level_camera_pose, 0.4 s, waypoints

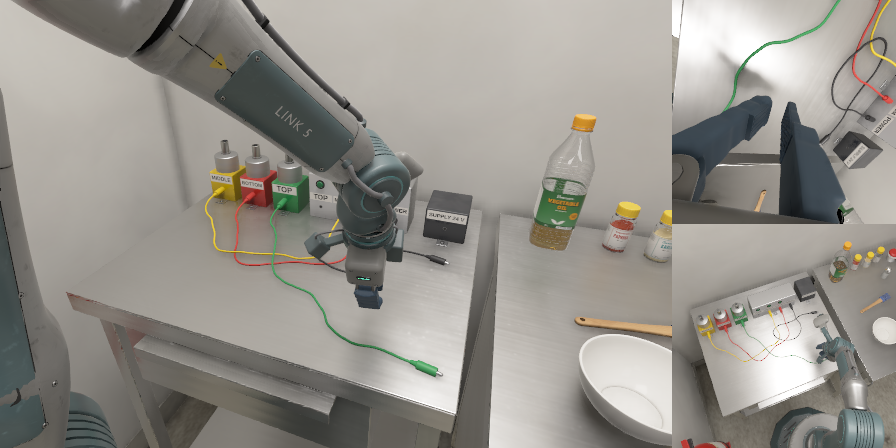R 57 405 499, 10 93 36, 17 -37 91, 17. Base. Camera 481, 0 50 86, 100 0 0
R514601375510593536517463591017 B500500500

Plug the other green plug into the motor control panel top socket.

R528605352519592533544462581017
